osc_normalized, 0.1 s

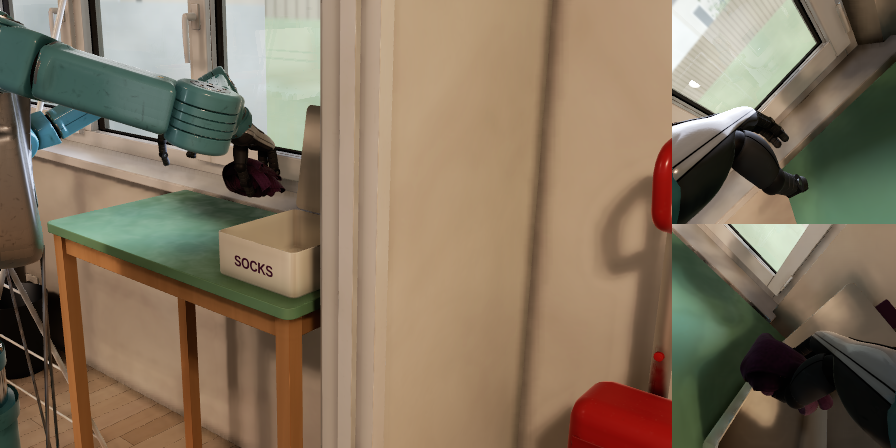R 524 -142 151, 0 0 -100, 97 24 0, 8, tips 16 35 123, 21 58 125, 4 56 125. L 594 372 116, 10 2 -99, -98 -19 -11, 60, tips 15 -10 125, 21 -84 126, 4 -85 125. Base. Camera -186 -1438 522, 54 79 -29, 82 -57 0

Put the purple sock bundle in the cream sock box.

[0.044, -0.100, -0.016, 0.000, 0.000, 0.000, 1.00, 0.000, 0.000, 0.000, 0.000, 0.000, 0.000, 0.000, 0.000, 0.000, 0.000, 0.000, 0.000, 0.000, 0.000, 0.000, -0.25, 0.000, 0.000, 0.000, 0.000, 0.000, 0.000, 0.000, 0.000, 0.000, 0.000, 0.000, 0.000]
